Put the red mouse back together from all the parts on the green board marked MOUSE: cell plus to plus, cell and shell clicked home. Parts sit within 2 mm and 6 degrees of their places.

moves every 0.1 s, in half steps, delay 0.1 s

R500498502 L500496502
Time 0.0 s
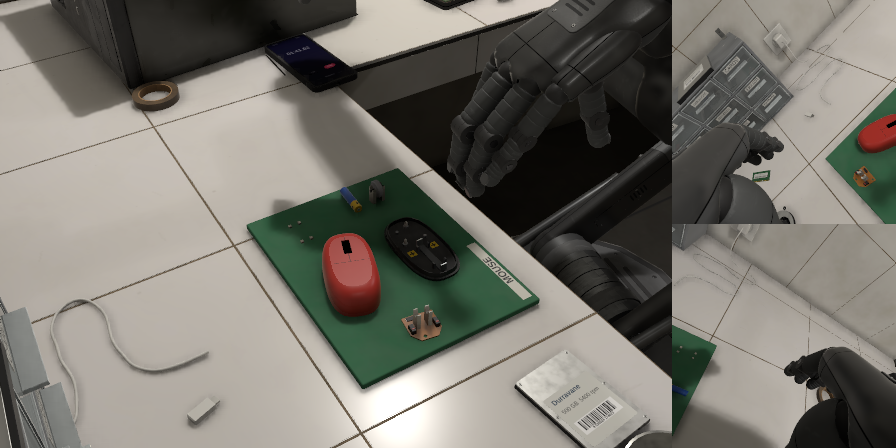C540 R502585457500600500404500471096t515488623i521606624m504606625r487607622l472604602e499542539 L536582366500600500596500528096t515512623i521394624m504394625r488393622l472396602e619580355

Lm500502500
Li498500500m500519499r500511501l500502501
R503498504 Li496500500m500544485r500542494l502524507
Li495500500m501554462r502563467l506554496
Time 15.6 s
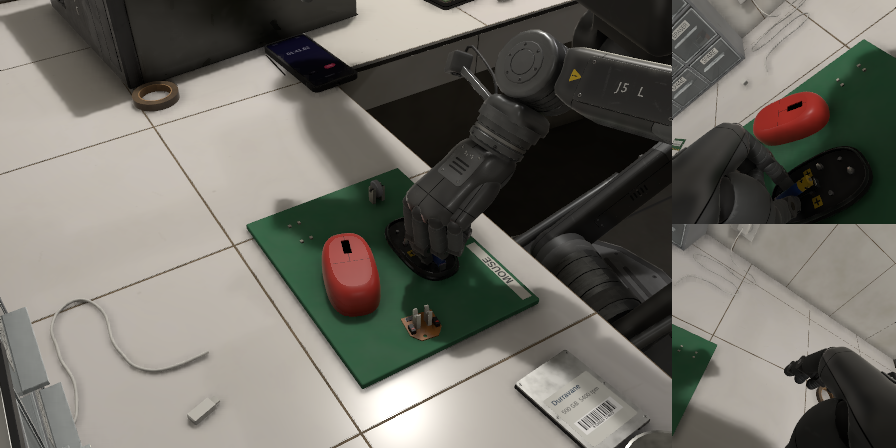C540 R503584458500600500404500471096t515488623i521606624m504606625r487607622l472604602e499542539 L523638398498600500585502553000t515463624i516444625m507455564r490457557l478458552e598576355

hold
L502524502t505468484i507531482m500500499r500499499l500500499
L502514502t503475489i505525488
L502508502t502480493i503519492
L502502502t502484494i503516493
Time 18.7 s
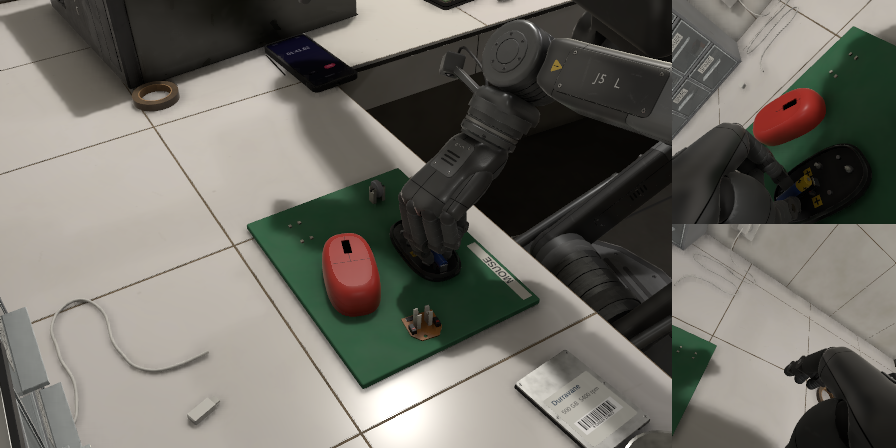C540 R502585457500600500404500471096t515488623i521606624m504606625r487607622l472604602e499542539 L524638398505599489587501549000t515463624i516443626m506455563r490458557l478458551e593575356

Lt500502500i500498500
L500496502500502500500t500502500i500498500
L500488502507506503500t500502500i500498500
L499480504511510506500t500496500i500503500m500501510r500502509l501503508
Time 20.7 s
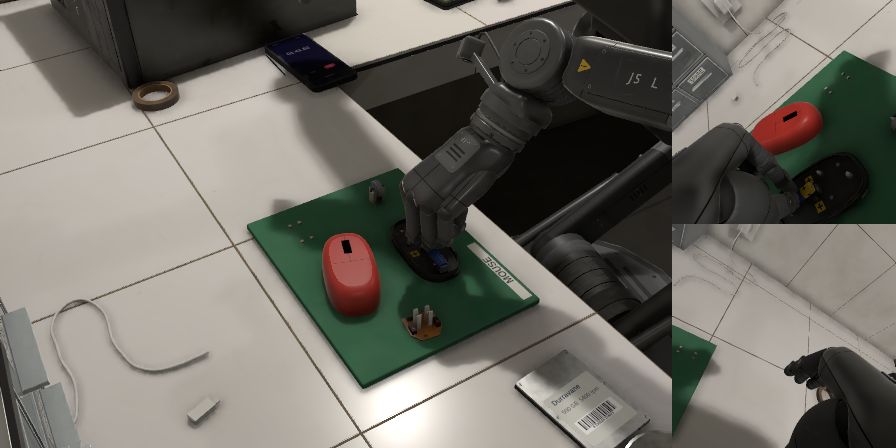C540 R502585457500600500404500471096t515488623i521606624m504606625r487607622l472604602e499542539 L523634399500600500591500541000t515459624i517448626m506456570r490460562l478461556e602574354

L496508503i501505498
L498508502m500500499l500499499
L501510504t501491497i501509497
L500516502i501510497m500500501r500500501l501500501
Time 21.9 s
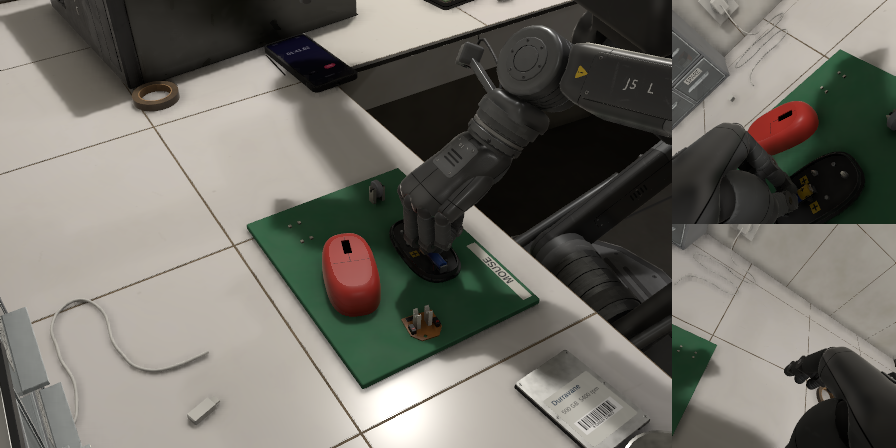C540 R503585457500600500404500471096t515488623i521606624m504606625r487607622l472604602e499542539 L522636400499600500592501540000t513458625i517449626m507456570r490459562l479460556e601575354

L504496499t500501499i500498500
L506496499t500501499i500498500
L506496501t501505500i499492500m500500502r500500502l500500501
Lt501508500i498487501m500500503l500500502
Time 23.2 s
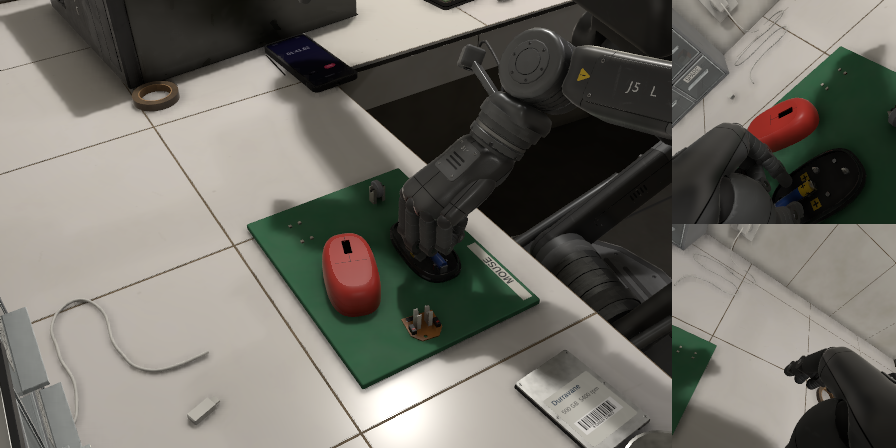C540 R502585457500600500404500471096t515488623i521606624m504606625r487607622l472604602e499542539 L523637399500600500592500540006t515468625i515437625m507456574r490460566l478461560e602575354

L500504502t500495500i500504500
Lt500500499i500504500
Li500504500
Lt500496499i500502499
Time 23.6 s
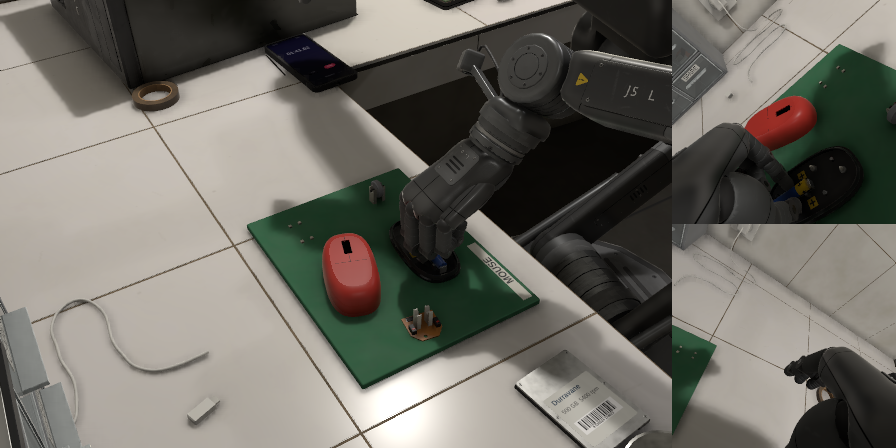C540 R502585457500600500404500471096t515488623i521606624m504606625r487607622l472604602e499542539 L523638399500600500592500540001t515465624i516442626m507456574r490460566l478461560e601575354

L502496502t501491498i501505498m500500498r500500498l500499498
L502492502t501487497i501509497m500500497r500500497l501500497
L502490502t501488496i502510496m500500497r500500497l501499497
Li502511496m500500497r500500497l501499497
Lm500500497r500500497
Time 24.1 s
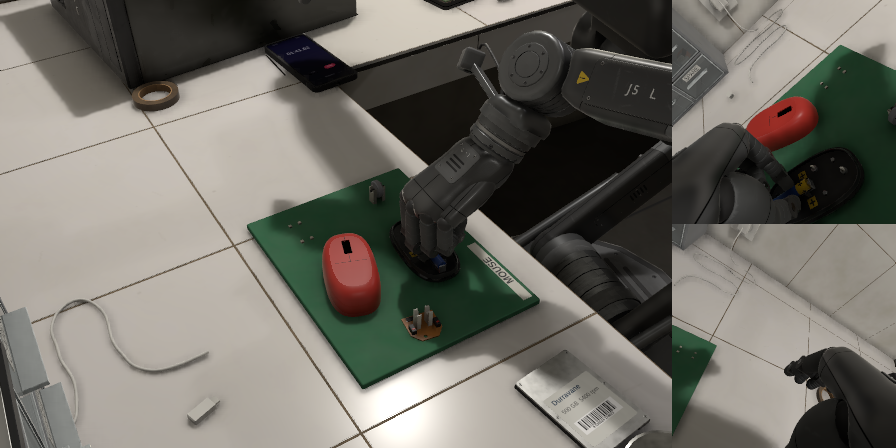C540 R502585457500600500404500471096t515488623i521606624m504606625r487607622l472604602e499542539 L523637399500600500592500540000t515462624i516442625m507456572r490460563l479461557e602575354

Lm500500497r500500497l500500498
Lm500500497r500500497l500500498
L500500502
L500502502t501490497i501510497m500500498r500500498l500500498
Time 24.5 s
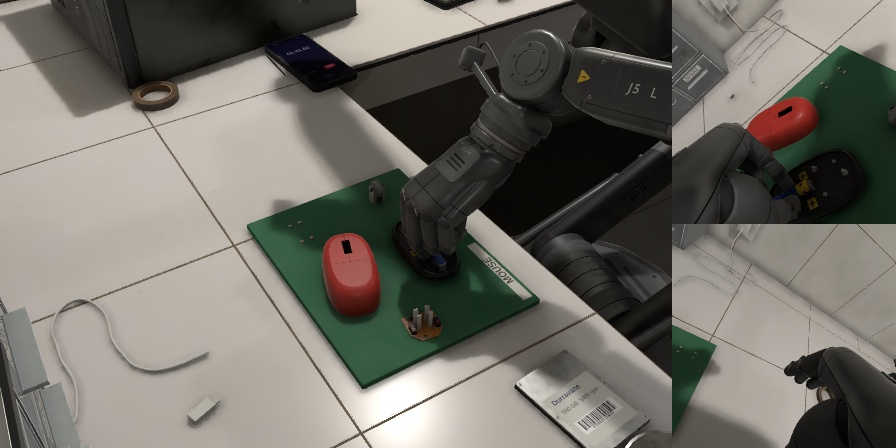C540 R502585457500600500404500471096t515488623i521606624m504606625r487607622l472604602e499542539 L523637399500600500592500540000t515462624i516443625m507456568r490460560l479460554e602575354

L500502502t501496499i501504499m500500499r500500499l500500499
L500500502t500501500i501500500m500500501r500500501l500500501
L500500502i500499500
Lt500501500i499498500
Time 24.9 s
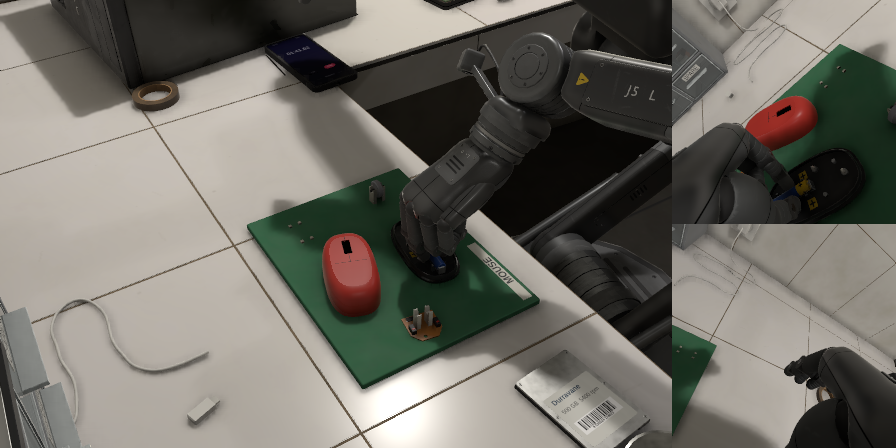C540 R502585457500600500404500471096t515488623i521606624m504606625r487607622l472604602e499542539 L523638399500600500592500540000t515463624i516442626m507456567r491460558l479460553e602575354

L502488502t500502500i499498500
L502472502t500499500i500500499e502484500
L500454502t500506500i500495500m500500501r500500501l500500501
L500442500t500508500i499493500m500501503r500500502l501501502
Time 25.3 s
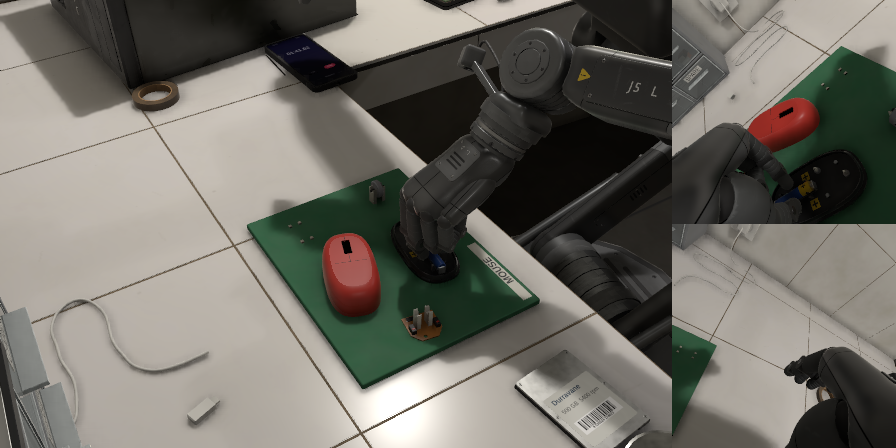C540 R502585457500600500404500471096t515488623i521606624m504606625r487607622l472604602e499542539 L523636399500600500592500540002t515465624i516440625m507456568r490460560l479460554e602574354

L496448476500502500500m500501504l500501504
L490462445500506500500t500504500r500500502l500501504
L486480421500506500500m499500502r500500502l500500503
L482492414500506500500i500499500m499500502r500500502
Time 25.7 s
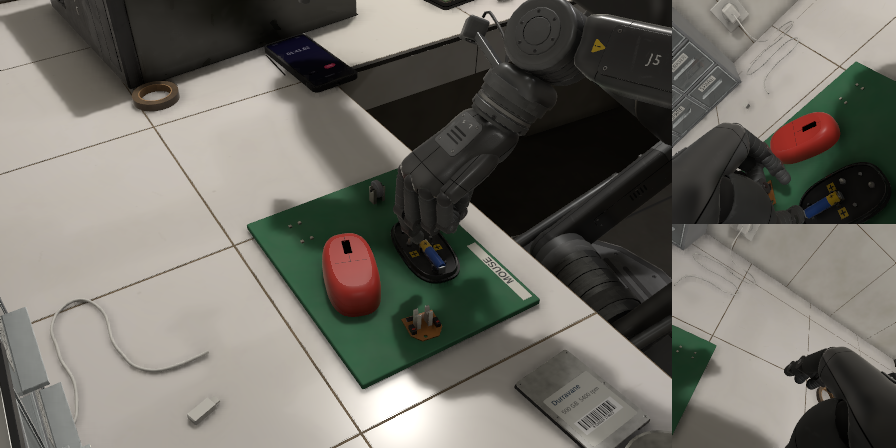C540 R502585457500600500404500471096t515488623i521606624m504606625r487607622l472604602e499542539 L522626393500600500592500539012t514472624i515434625m507457572r491460562l478461558e607571354

L484506424500506500500r500500502
L489520439500506500500r500500502
L494528465m500500501
L498528486r499500501
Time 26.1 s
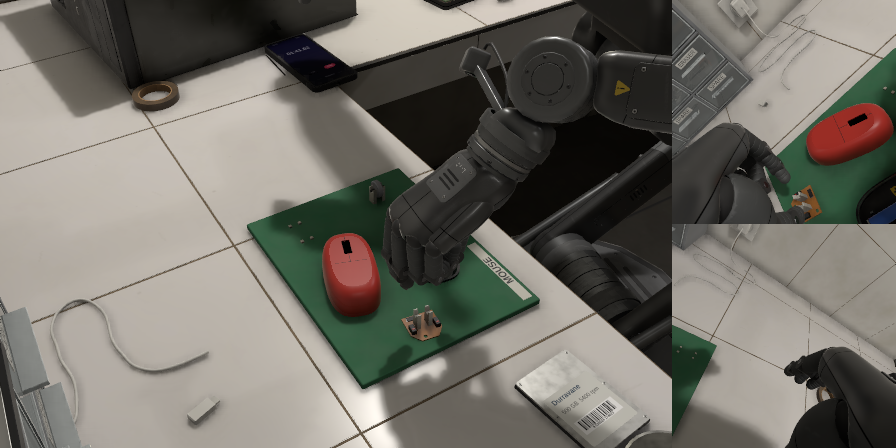C540 R502585457500600500404500471096t515488623i521606624m504606625r487607622l472604602e499542539 L518627377500600500594500534013t514473624i515433625m506457574r491460565l479461559e613571354

L500518500
L503508504
hold
hold
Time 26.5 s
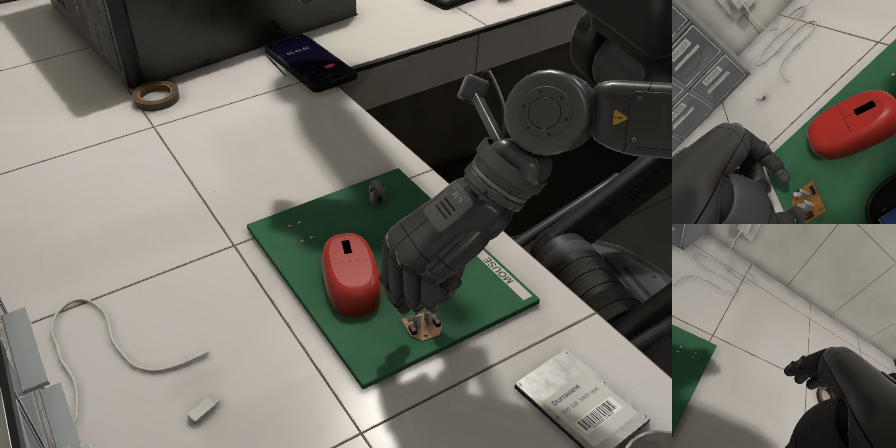C540 R502585457500600500404500471096t515488623i521606624m504606625r487607622l472604602e499542539 L518632375500600500594500534013t514473624i515433625m506457574r490460565l479461559e613572354

L500506502
L501514504
L503520504
L503518504t501498500i500502500
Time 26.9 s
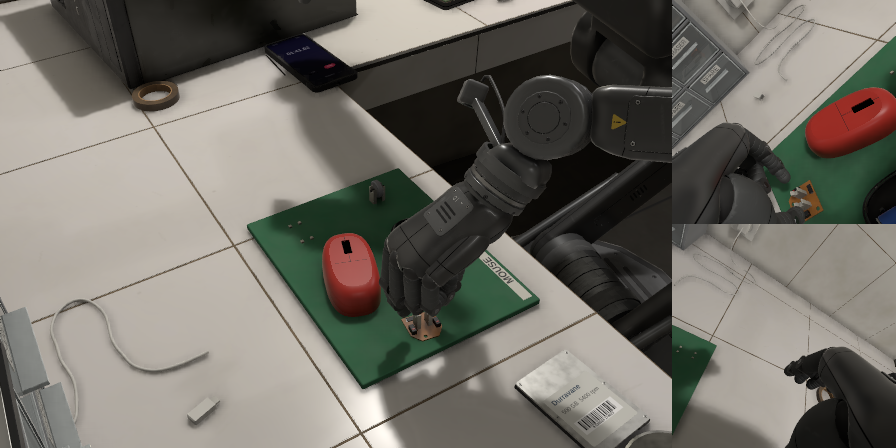C540 R502585457500600500404500471096t515488623i521606624m504606625r487607622l472604602e499542539 L518634375500600500594500534013t514473624i515433625m506457574r490460565l479461559e613572354

L500514502t501495500i500504500
L500508502i500504500
Lt500496500i500505500
Lt499496500i500505500
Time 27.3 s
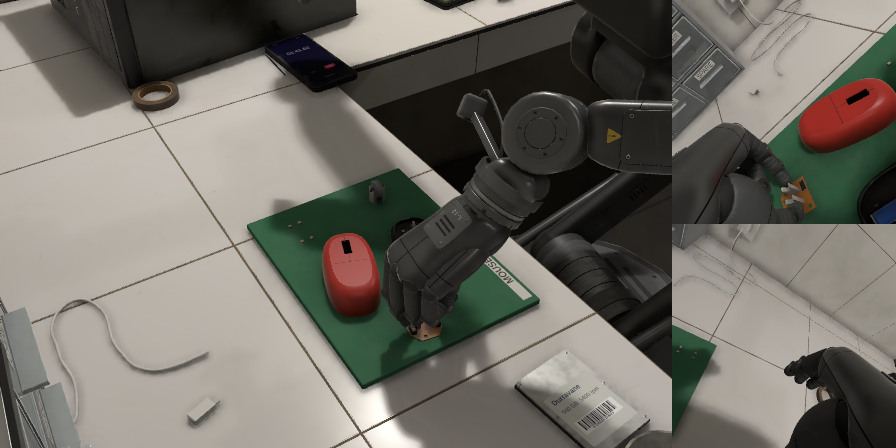C540 R502585457500600500404500471096t515488623i521606624m504606625r487607622l472604602e499542539 L518637376500600500594500534008t515469624i515436625m506457574r490460565l479461559e613573354

Li500505500
Lt500499499i500503499
L500498502t501494498i501506498m500500498r500499499l500500499
Lt502489496i502510496m500500497r500500497l501500497
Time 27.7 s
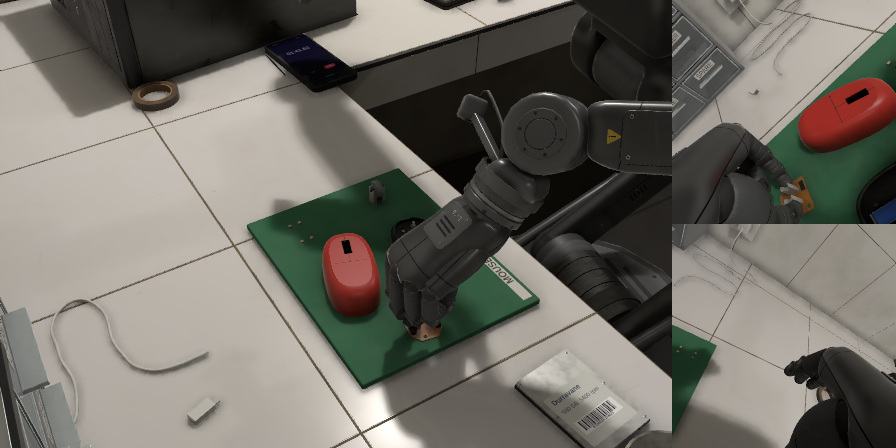C540 R502585457500600500404500471096t515488623i521606624m504606625r487607622l472604602e499542539 L518637376500600500594500534005t515468625i515439626m506457574r490460565l479461559e613573354

Lm500500497
Lt501489497i501510497m500500497r500500497l501499497
L500494502i501510497m500500497r500500497
L502480502m500500497l500500498
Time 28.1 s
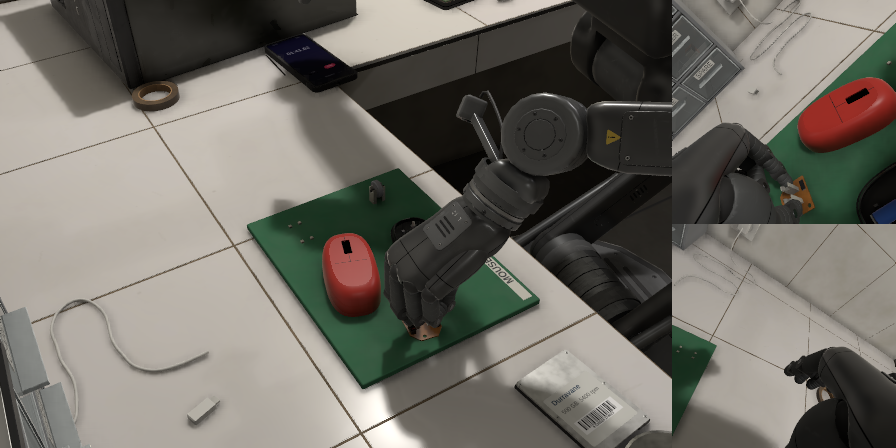C540 R502585457500600500404500471096t515488623i521606624m504606625r487607622l472604602e499542539 L518637376500600500594500534004t515467624i516439625m506457571r490460562l479460556e613573354

L502462502m500500497r500499497l500500498
L501444506500508500500
L502438512500522500500m500500497r500499497l500499498
L501454516500540500500
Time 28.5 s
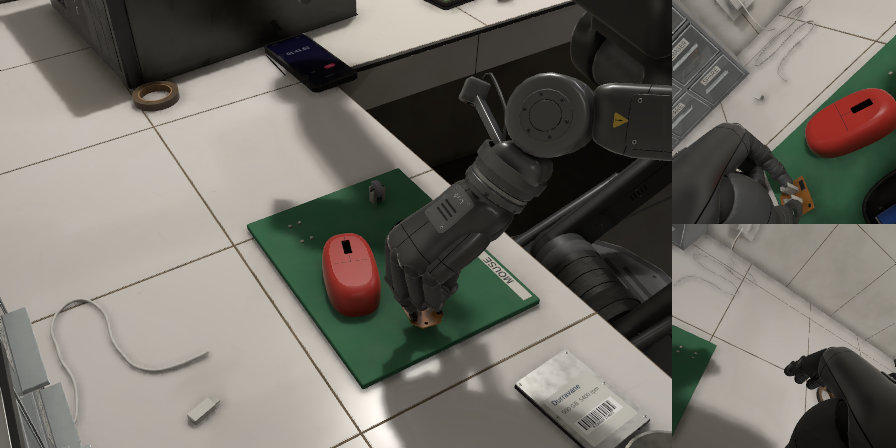C540 R502585457500600500404500471096t515488623i521606624m504606625r487607622l472604602e499542539 L518631376500600500595500532004t515467624i516439625m506456567r490459559l478460554e614572354

L502478522500552500500m500500497r500499498l500499498
L502494524500560500500
L502498524500562500500
L502498524500562500500m500499499r500498499e494496499
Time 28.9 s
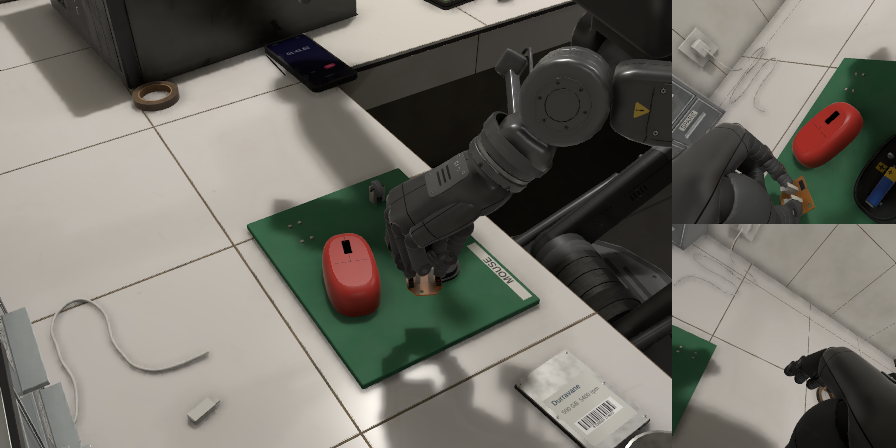C540 R502585457500600500404500471096t515488623i521606624m504606625r487607622l472604602e499542539 L518625380500600500600500498004t515467624i516439625m506456564r490459556l478459551e616571354

L500496524500562500500e486496499
L500496524500562502500e479496498
L503498526500562500500
L502498524498562500500
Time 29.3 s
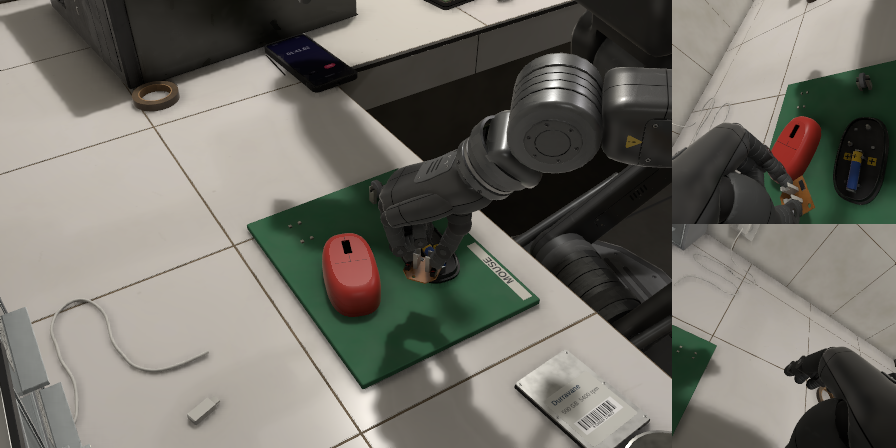C540 R502585457500600500404500471096t515488623i521606624m504606625r487607622l472604602e499542539 L518625384500600500589500455004t515467624i516439625m506455563r490457556l478459551e614570354

L503498526500562500500
L503498526500562500500
L502498524500562500500
L500496524500562500500
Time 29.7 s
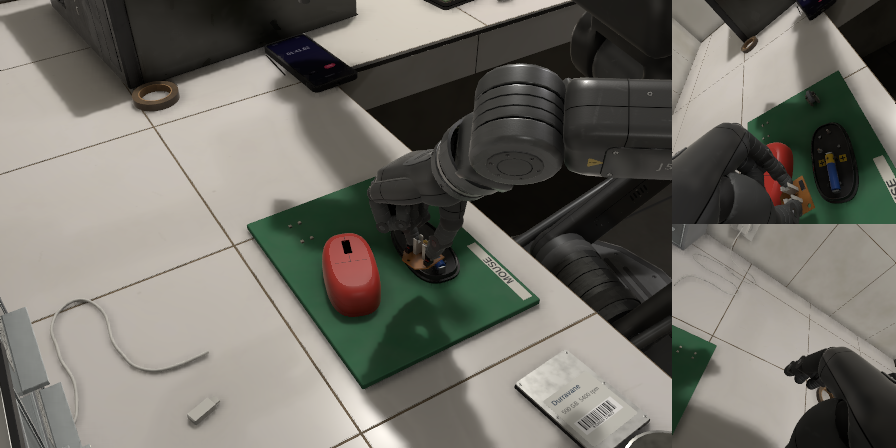C540 R502585457500600500404500471096t515488623i521606624m504606625r487607622l472604602e499542539 L519625389500600500561500421004t515467624i516439625m506455563r490457556l478459551e606571354

L501498526500562500500e446500506
L503498526500562500500e445498508
L502498524500562500500e445500510
L502498524500562500500e441504511
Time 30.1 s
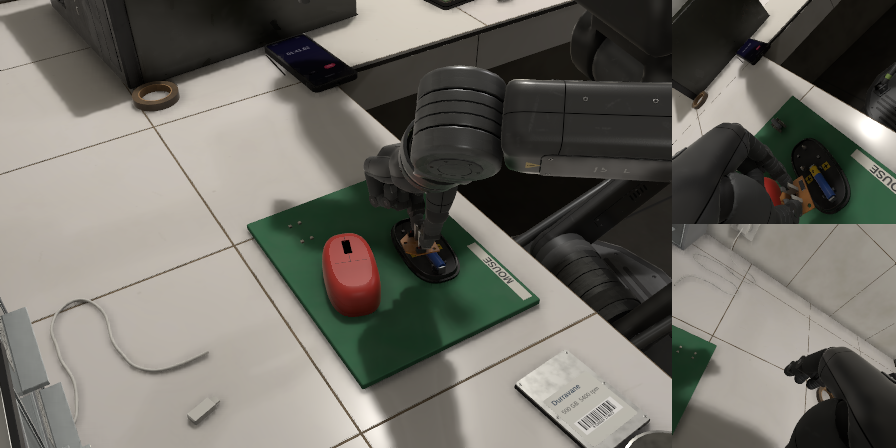C540 R502585457500600500404500471096t515488623i521606624m504606625r487607622l472604602e499542539 L519625394500600500520500402004t515467624i516439625m506455563r490457556l478459551e595571355

L502498524500560500500e443502512
L502498524498560500500
L501494526498560500500
L503498526500562500500
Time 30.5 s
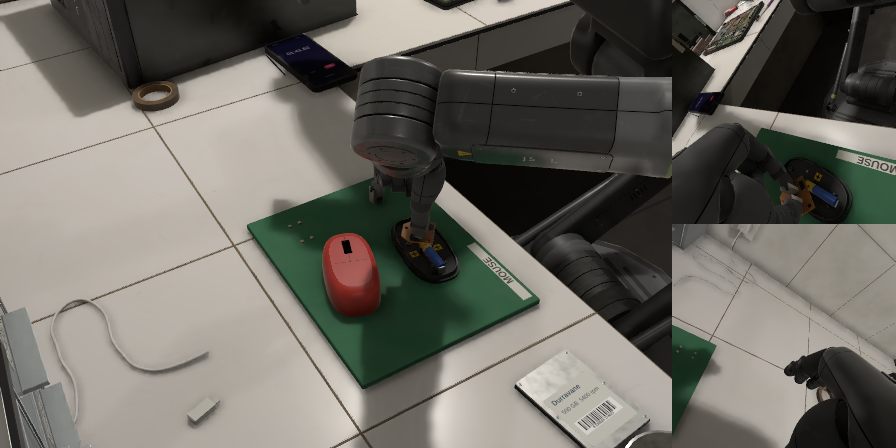C540 R502585457500600500404500471096t515488623i521606624m504606625r487607622l472604602e499542539 L519625398500600500476500403004t515467624i516439625m506455563r490457556l478459551e583572358

L502498524500560500500
L502498524500560500500e447496524
L501498526500562500500e450494525
L501498526498560500500e450496527
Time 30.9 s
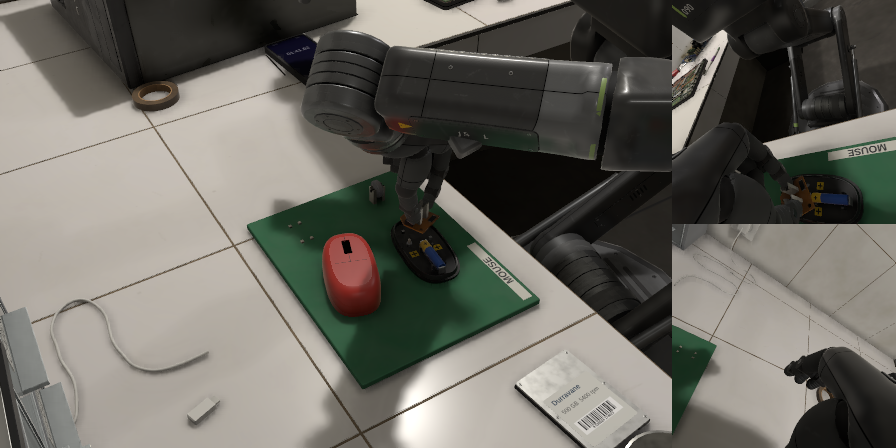C540 R502585457500600500404500471096t515488623i521606624m504606625r487607622l472604602e499542539 L519625403500600501436500423004t515467624i516439625m506455563r490457556l478459551e572572363

L502502524498558498500e456500526
L504514522500552498500e460506526
L501530516500540500500
L502534510500522500500t502490497
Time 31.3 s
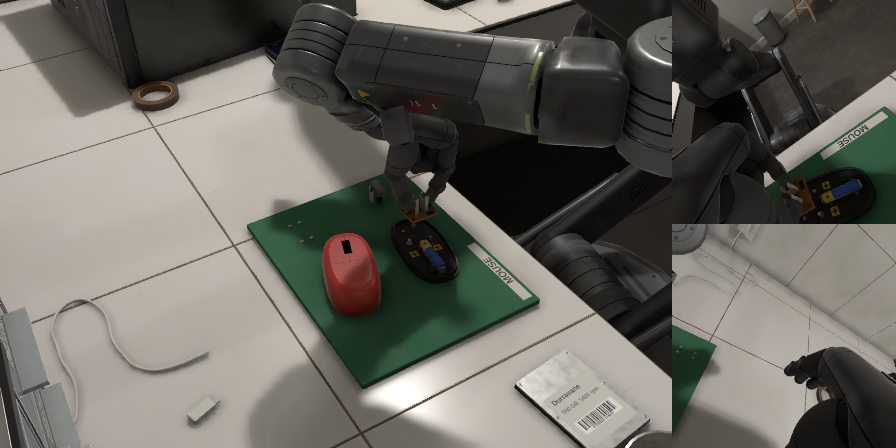C540 R502585457500600500404500471096t515488623i521606624m504606625r487607622l472604602e499542539 L520627408500600500410501456004t515467624i516439625m506455563r490457556l478459551e563572368

L503530504
L502516502
L500504502
hold
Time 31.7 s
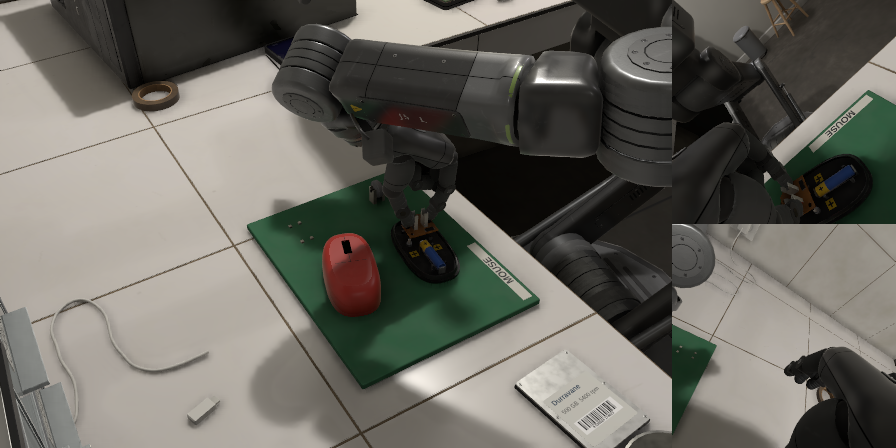C540 R502585457500600500404500471096t515488623i521606624m504606625r487607622l472604602e499542539 L520633409501600501406501465004t516467624i516439625m506455563r490457556l478459551e561575370

hold
L498498502498502502500
L496500501
L498502502500502500500
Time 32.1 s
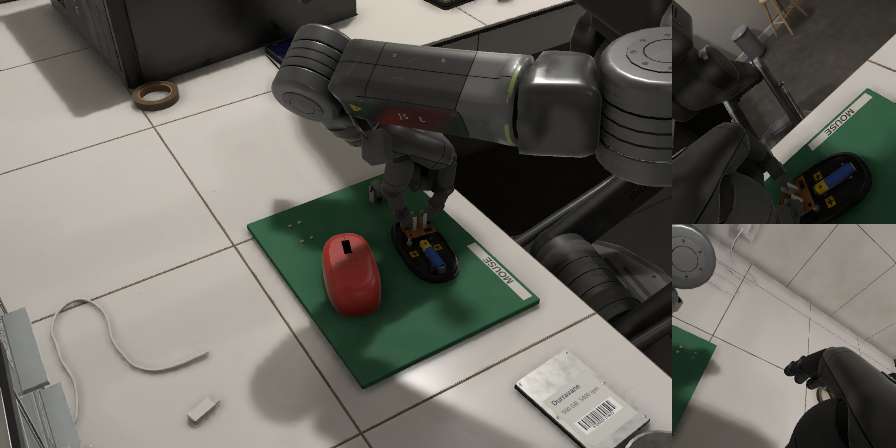C540 R502585457500600500404500471096t515488623i521606624m504606625r487607622l472604602e499542539 L519633409500600500406500466004t516467624i516439625m506455563r490457556l478459551e561575370

L500506502
L502506502
L502504502
L502504502
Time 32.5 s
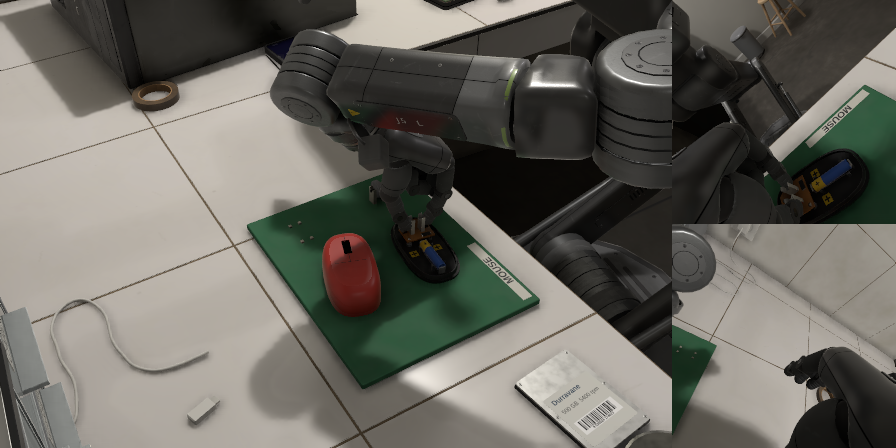C540 R502585457500600500404500471096t515488623i521606624m504606625r487607622l472604602e499542539 L519635409500600500406500466004t516467624i516439625m506455563r490457556l478459551e560575370

L500504502
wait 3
Lt501495499i501505499
L502496502t500501500i500501500
Li500499500
L500494502t500501500i500498500
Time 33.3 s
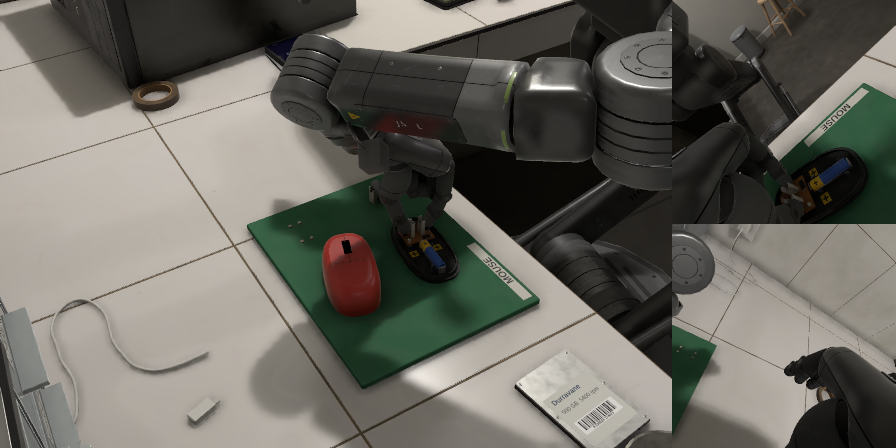C540 R502585457500600500404500471096t515488623i521606624m504606625r487607622l472604602e499542539 L519635409500600500406500466005t516468624i516439625m506455563r490457556l478459551e560576370

L500480502t500501500i500498500
L501462504500498500500t500499500i500501500e500472498
L497450509498484498500t500505500i500496500m500500501r500501501l500500501e500464498
L493450516493468497500t500506500i500494500m500500502r500502504l500500503
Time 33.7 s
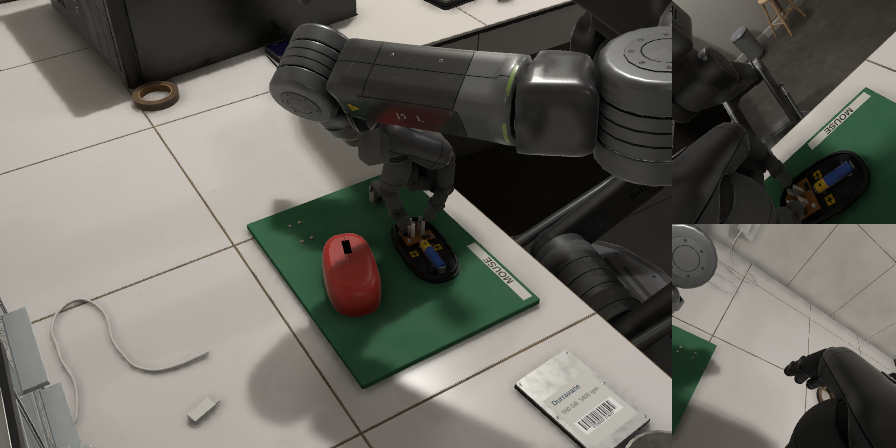C540 R502585457500600500404500471096t515488623i521606624m504606625r487607622l472604602e499542539 L519632409500600500406500466007t516469624i516437626m506455563r490457556l478459551e560573370

L490466522493452495500m500501507l500501503
L488486524491442496500t499503500m500500506r500501506l501502505
L486498525493438493500m500500506r500501505l501501503
L486498525493440493500m500499503r500500504l500500503e506498497
